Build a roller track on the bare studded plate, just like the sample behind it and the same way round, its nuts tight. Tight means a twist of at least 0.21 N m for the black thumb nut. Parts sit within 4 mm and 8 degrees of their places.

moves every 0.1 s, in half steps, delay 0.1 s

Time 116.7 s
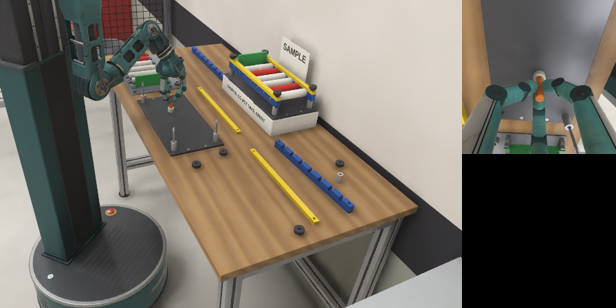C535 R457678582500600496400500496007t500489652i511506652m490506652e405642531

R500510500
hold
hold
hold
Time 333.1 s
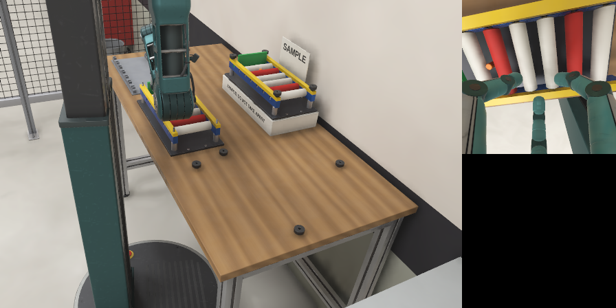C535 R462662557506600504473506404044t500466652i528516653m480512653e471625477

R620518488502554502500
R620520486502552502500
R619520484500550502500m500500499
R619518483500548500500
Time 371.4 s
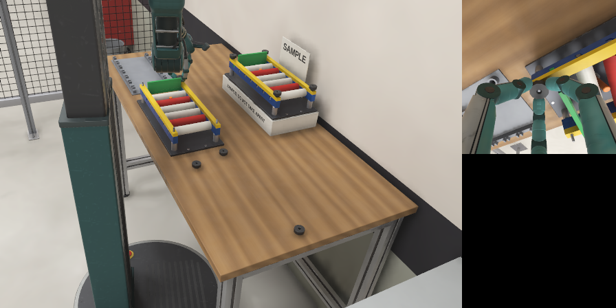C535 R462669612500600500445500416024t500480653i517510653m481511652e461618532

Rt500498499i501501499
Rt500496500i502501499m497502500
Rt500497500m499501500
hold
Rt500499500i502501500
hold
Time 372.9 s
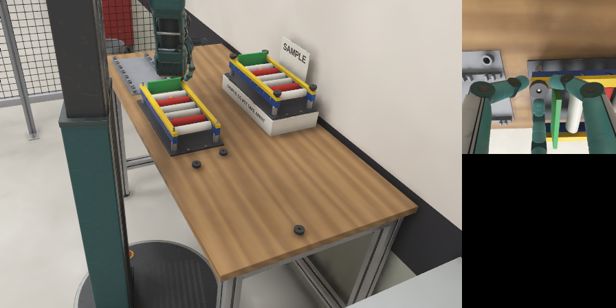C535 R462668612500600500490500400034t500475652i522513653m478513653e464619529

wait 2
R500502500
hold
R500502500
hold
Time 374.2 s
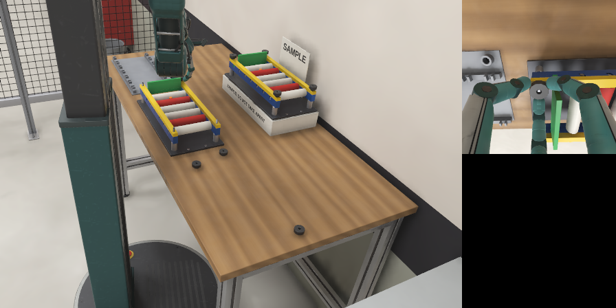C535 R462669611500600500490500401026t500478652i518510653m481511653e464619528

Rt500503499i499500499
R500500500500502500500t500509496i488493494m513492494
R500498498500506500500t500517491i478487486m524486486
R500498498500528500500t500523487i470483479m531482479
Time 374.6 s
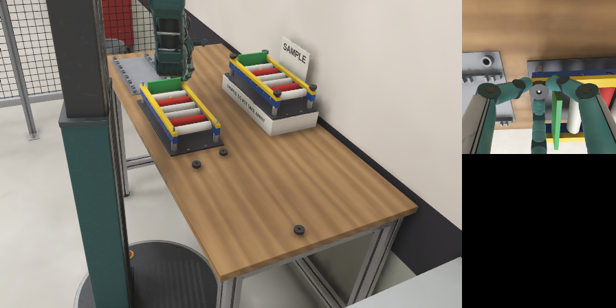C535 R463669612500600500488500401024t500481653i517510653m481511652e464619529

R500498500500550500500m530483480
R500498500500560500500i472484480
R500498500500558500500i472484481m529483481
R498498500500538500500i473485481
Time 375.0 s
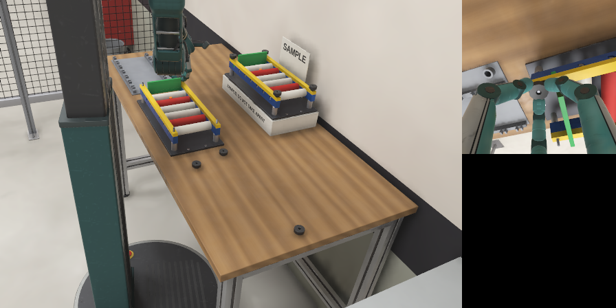C535 R463669611500600500460500409021t500482652i515509652m482510652e462619530

hold
hold
hold
Rt500511495i485492492m517490492
Rt500501500i499500500m501500500
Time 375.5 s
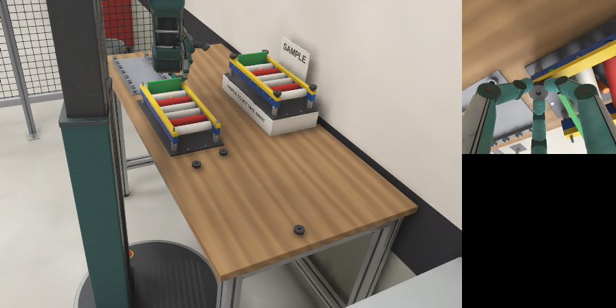C535 R463669611500600500446500416021t500482652i515509652m481511653e462618531

Rt500499500i501500500m499500500
R498498500t500498500i501501500m499501500
R498498500500502500500t500498499i501500499m499501499
Rt500498499i501501499m498501499
Rt500497500i502501499m497502500
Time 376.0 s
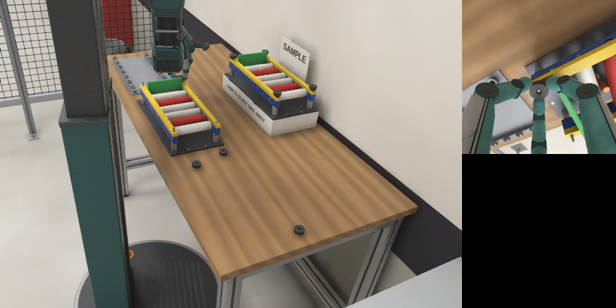C535 R463669611500600500445500417027t500479652i518510653m480512653e461618532

Rt500498500m498501500
hold
Rt500499500i502501500
hold
Rt500499501m501500500
R500500500500486500500t500499501i501501501
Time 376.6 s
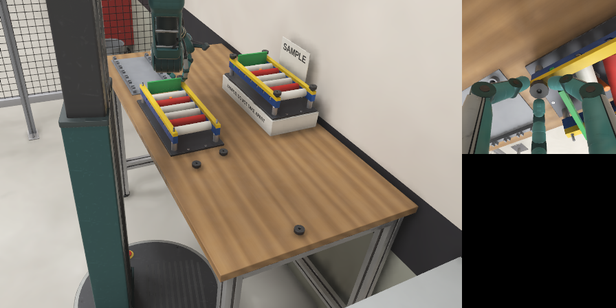C535 R462669611500600500445500417032t500476652i520512652m477513653e461618532

R500500500500460500500
R502500500500440500500t500499500
R502500500500434500500
R500500500502450502500
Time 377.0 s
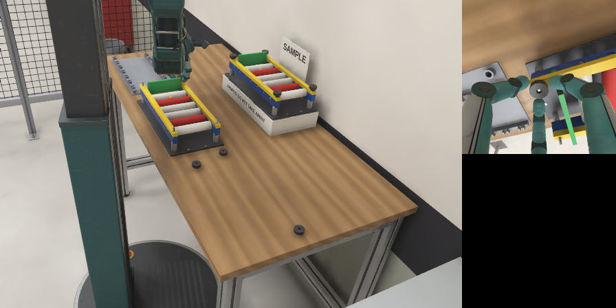C535 R463669611500600500468500405034t500475653i522513653m478513653e463619530

R500500500502476502500
R500500500500494500500
hold
hold
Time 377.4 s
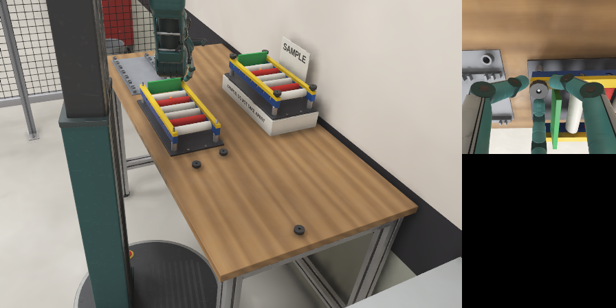C535 R462669611500600500490500400034t500475653i522513653m478513653e464620528

Rt500505500i495497500m505497500
R502500498500502500500
Rt500505500i495497500
R500500500500502500500t500505500i495497500m501500500
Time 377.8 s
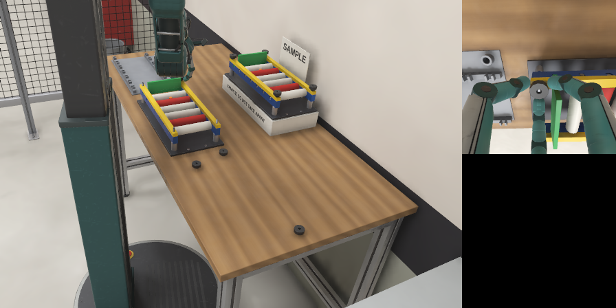C535 R463669611500600500490500401028t500478653i519511653m481511653e464620528

Rt500501500i495497500
R500500500500502500500t500508496i489493494m512493494
Rt500515492i480489487m522488488
R500500500500506500500t500517491i479488485m524486486
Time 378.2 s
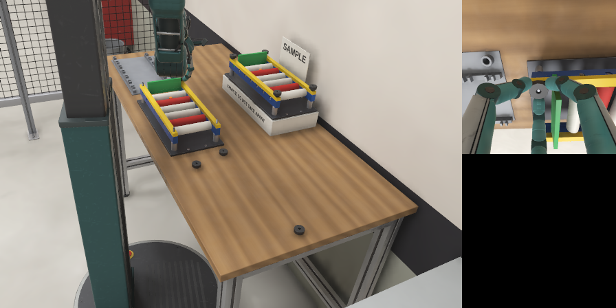C535 R463669611500600500488500401024t500480653i516509654m481511653e464619528

R500500500500528500500t500516492i480488487m522487487
R500498500500550500500t500518491i477487485m524486485
R500498500500560500500t500516492i479488487m523487486
R500498500500558500500t500519490i476487484m525485484
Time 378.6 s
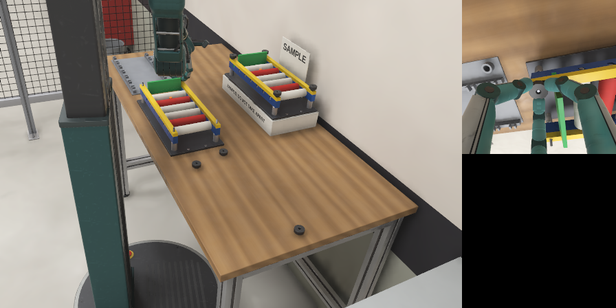C535 R463669611500600500469500405021t500481652i515509652m483510652e463619529

R500498500500536500500t500521489i474485482m528484482
R500498500500514500500t500522488i472484480m529483480
hold
Ri473485481
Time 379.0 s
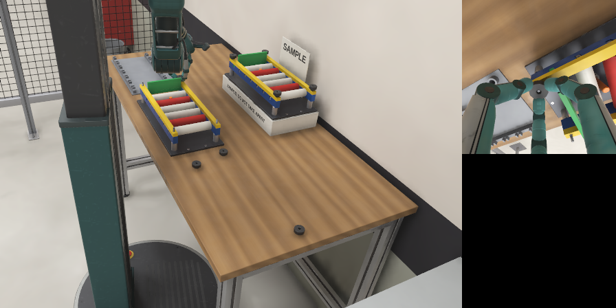C535 R463669611500600500446500416021t500481652i515509652m483510652e462618531

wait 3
R498496502
hold
hold
Rt500511495i485492492m516491492
R498494500t500501500i499500500m501500500
Rt500499500i501500500m499500500
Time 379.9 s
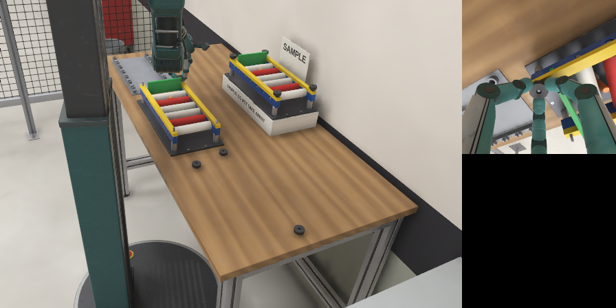C535 R463669611500600500446500416022t500481652i516509652m482510652e461618532

R500494500t500498500i501500500m499501500
R500494500t500498499i501500499m499501499
R500492500t500498499i501500499m498501499
R502478498t500492500i508505499m493504500
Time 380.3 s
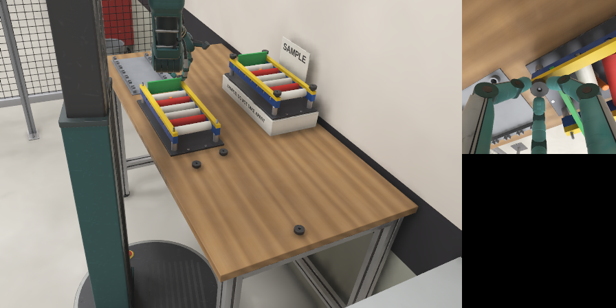C535 R462668612500600500445500417027t500479652i518511653m481511652e461618532

R508460490
R529454465498512500500t500493501
R550458436498526500500
R566480416500534500500
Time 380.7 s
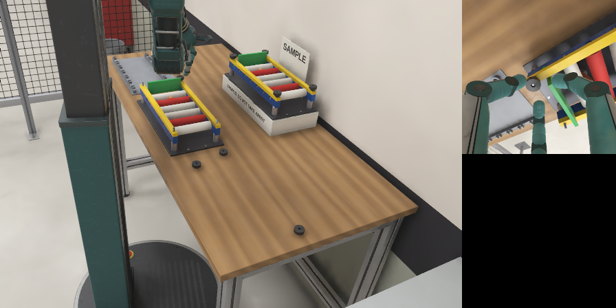C535 R466659607500600500440500420043t500471652i526515652m474515653e462619530

R572502407500538500500
R575514402498540500500
R573516404498540498500
R572518405498540498500
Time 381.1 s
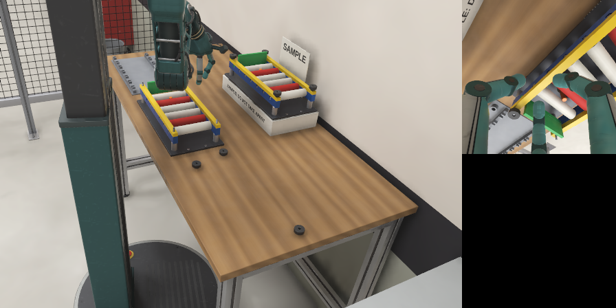C535 R482659587499600501420500440044t500470653i526515652m474515653e466624516

R571518403498540498500
R571518401498540498500
R569518401498538498500
R567518402498538498500
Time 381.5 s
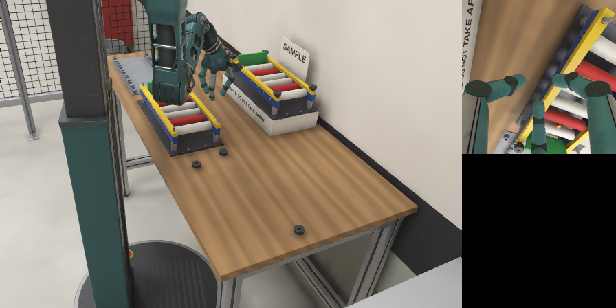C535 R497663566499600500406499466044t500470653i526515652m474515653e468626501

R564518400500540498500
R562518399500540498500
R562518397498540498500
R560518397498540498500
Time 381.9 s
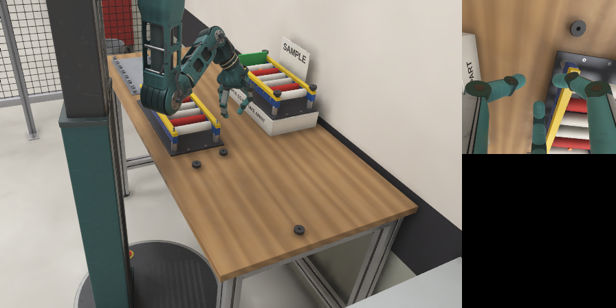C535 R511667544499600500400499495044t500470653i526515652m474515653e463626489

R560518397500540498500
R557518396500540498500
R555516394498540498500
R553518393498540498500
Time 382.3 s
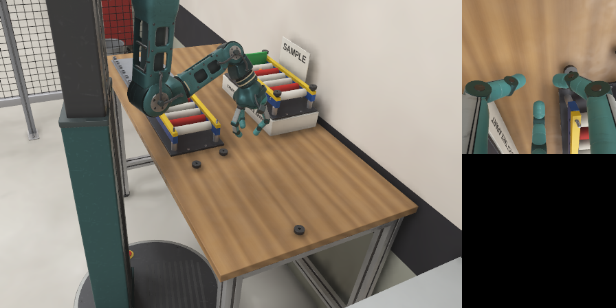C535 R523670522499600501403499525044t500470653i526515652m474515653e456625486

R552518391498538498500
R550516391498538498500
R548516389498540498500
R547518387498540498500
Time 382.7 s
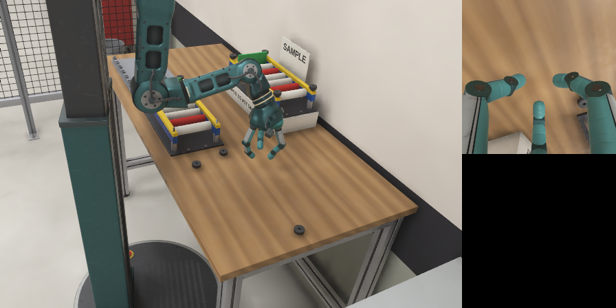C535 R534674499499600501415499552044t500470653i526515652m474515653e455626491

R545518388496540499500
R545516388496540499500
R543516386498538498500
R543516386498538498500
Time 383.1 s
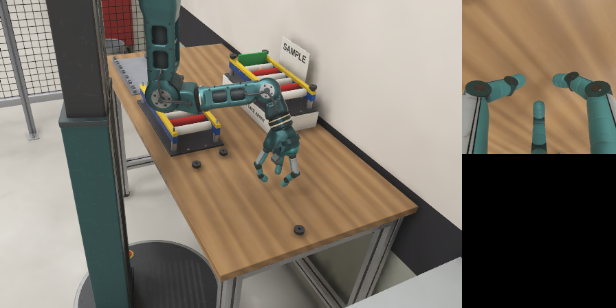C535 R543678475500600501434499575044t500470653i526515652m474515653e465627495

R541516387498540500500
R540516389498538500500
R536514394498536498500
R530512412496530499500
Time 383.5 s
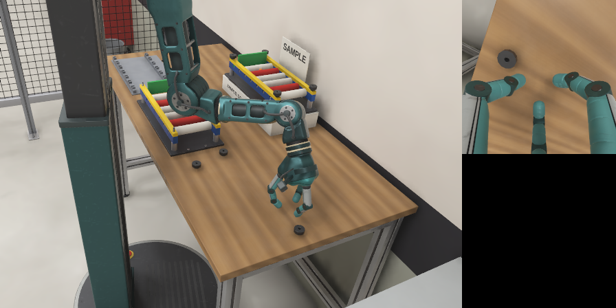C535 R551682451500600501458499591044t500470653i526515652m474515653e480625490

R525508435496522501500
R515504466498512500500
R506500489
hold
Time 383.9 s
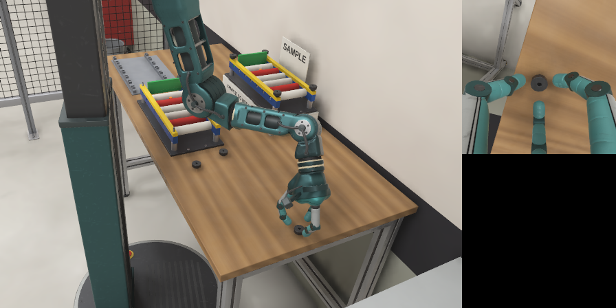C535 R555683439499600501471499596044t500470653i526515652m474515653e490622484

hold
hold
hold
hold
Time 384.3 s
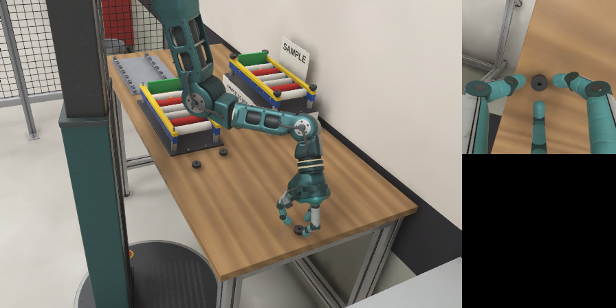C535 R555683439500600500471500596044t500470653i526515652m474515653e490622484

R502502502
hold
R500500500
hold
hold
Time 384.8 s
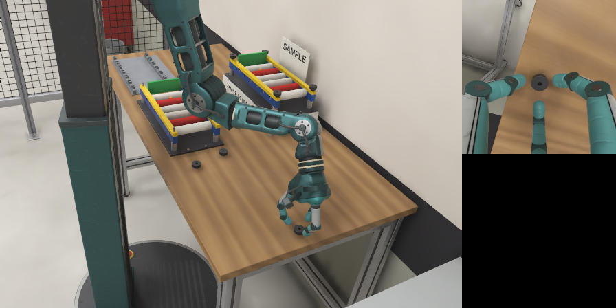C535 R555683439500600500470500596044t500470653i526515652m474515653e490622484

R500506500t500505500i496498500m505497500
R498514502
R498524502t500505500m505497500
R498530500t500505500i496498500m505497499
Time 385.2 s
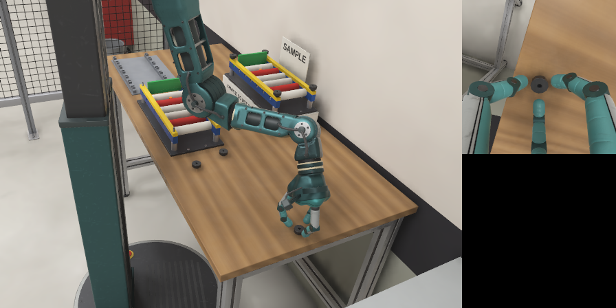C535 R555685439500600500470500596037t500474653i524514652m477513653e490622484

R500520500t500505500i496498500m505497499
Rt500505500i496498500m505497500
R502500500t500505500i496498500m504498500
Rt500505500i496498500m504498500
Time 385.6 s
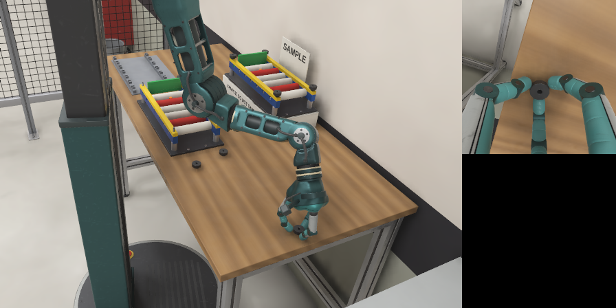C535 R555689439500600500470500596026t500479653i520511652m482510653e491622484

R500500500t500501500i499500500m501499500
Rt500505497i494497497m506496497
Rt500509495i489494494m512493493
Rt500511494i486492493m515492492
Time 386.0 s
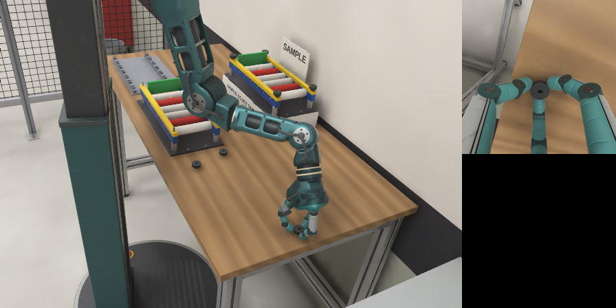C535 R555689439500600500470500596024t500481653i519511652m483510653e491622483

hold
hold
R499476504500498500500t500510496
R499452515500494500500
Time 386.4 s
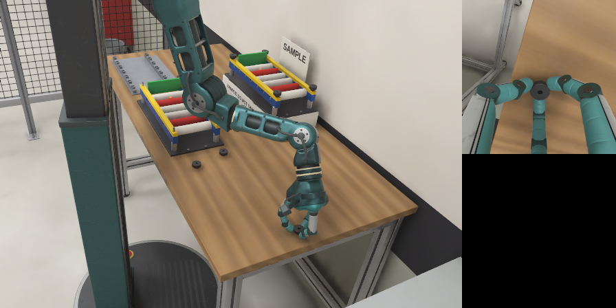C535 R555688440499600500470500596022t500482652i518510652m484509652e491622483

R495442544500484500500
R491444573500472500500
R488454597500464502500
R487466609500460502500
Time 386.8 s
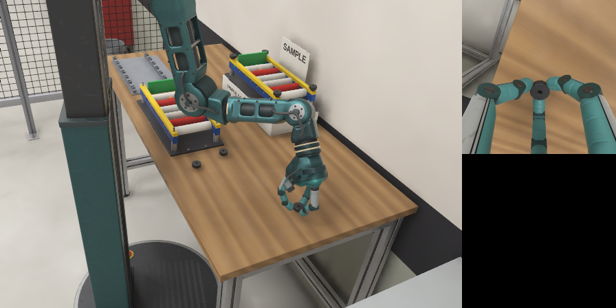C535 R554676451500600499456501590022t500481652i518510652m484509652e485624488

R486474614502456502500
R488476613502456500500
R488476615502456500500
R486478616502456502500
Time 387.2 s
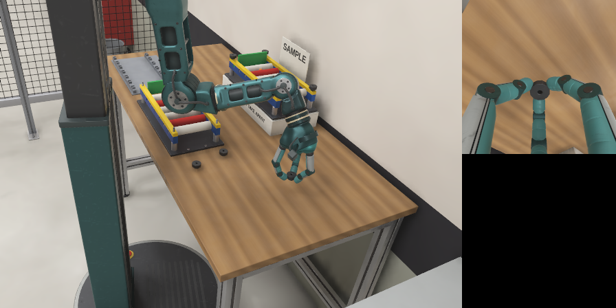C535 R551670475500600499431501572022t500481652i518510652m484509652e475626493

R486478616502456502500
R488478615502456500500
R487478611502458500500
R488480605502460502500
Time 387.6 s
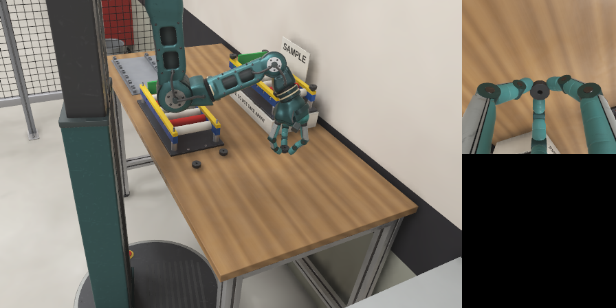C535 R548665499500600499411501546022t500481652i518510652m484509652e470626495

R490482586502468502500
R494486565502476502500
R497494535502486502500
R499498513
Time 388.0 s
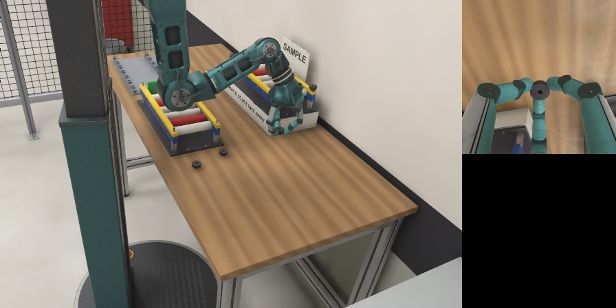C535 R546662516500600499403500526022t500481652i518510652m484509652e472626497

R500500502
hold
hold
B494500500
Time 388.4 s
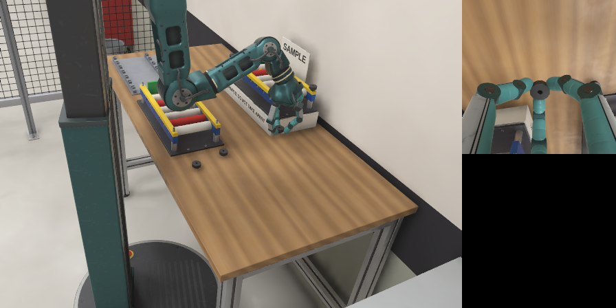C535 R546662516500600500403500525022t500481652i518510652m484509652e472626497

B483500499
B471500498
B460500497
B451500497
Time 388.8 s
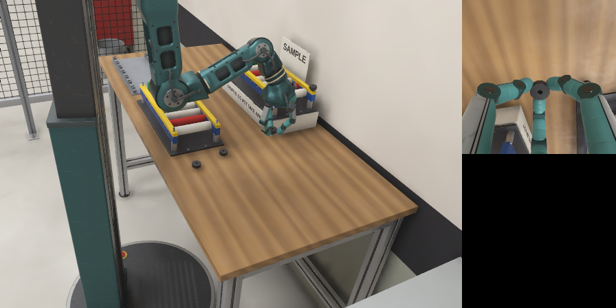C535 R538662515499600500403499525022t500481652i518510652m484509652e466626496

R493498497500500498500 B443500496
B438500496
B434500496
B434500496
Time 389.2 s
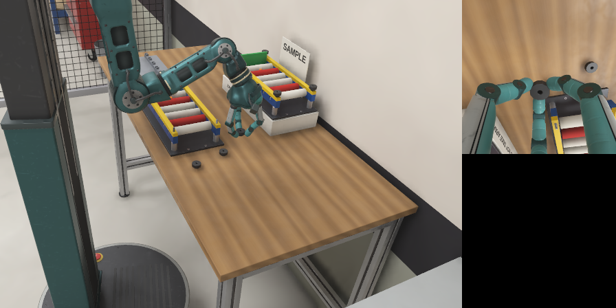C535 R513662509500600500404500526022t500481652i518510652m484509652e442626491

R498498500 B436501495
B439501496
B445500498
B453500500
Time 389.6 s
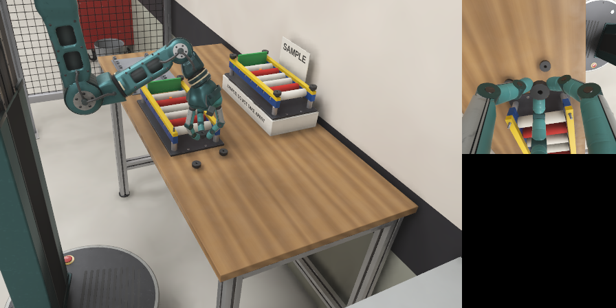C535 R486662502500600500404500528022t500481652i518510652m484509652e415626485

B463500498
B474500498
B486500499
hold
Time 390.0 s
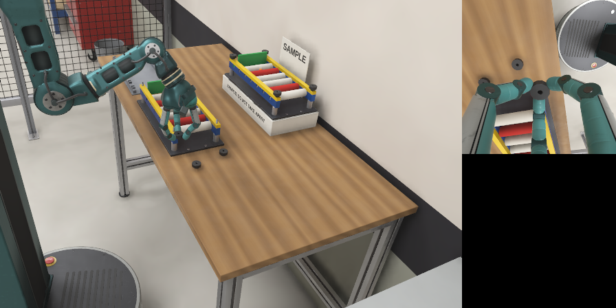C535 R472661499500600500404500528022t500481652i518510652m484509652e399626482

hold
hold
hold
hold
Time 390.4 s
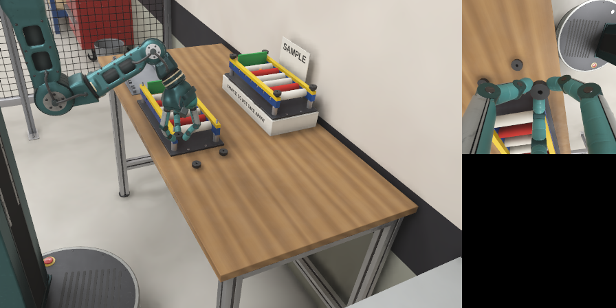C535 R473662500500600500404500528022t500481652i518510652m484509652e398626482

hold
hold
hold
R495504524500482500500
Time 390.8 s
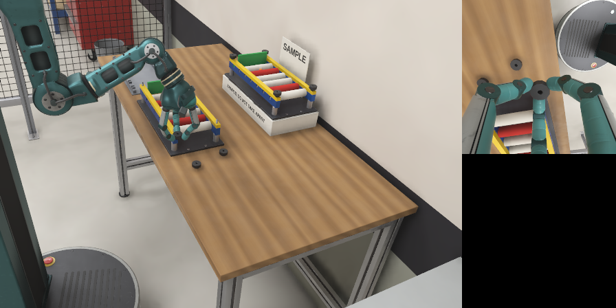C535 R472662499500600500404500528022t500481652i518510652m484509652e398626482

R488508550500460500500
R481510572500442500500
R479512582500434500500
R480512578502438500500
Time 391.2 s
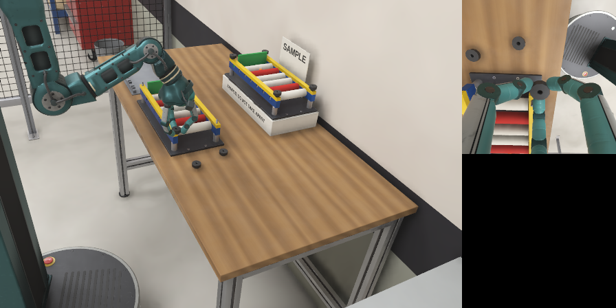C535 R469663511500600499400500496022t500481652i518510652m484509652e396626482

R487510562502450500500
R493506534502472500500
hold
hold
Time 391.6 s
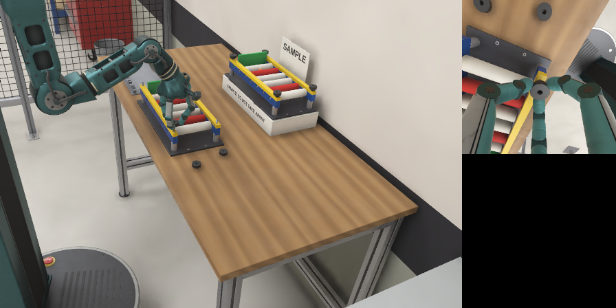C535 R467665522501600499406500467022t500481652i518510652m484509652e396626483

hold
hold
hold
R498500502
R497502503
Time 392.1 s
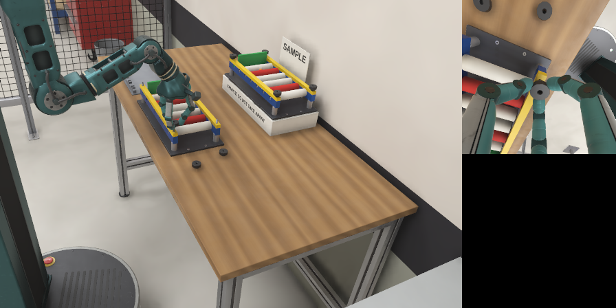C535 R467665522500600500406500467022t500481652i518510652m484509652e396626482

R498504500
R500506500
R500508500
R500510500
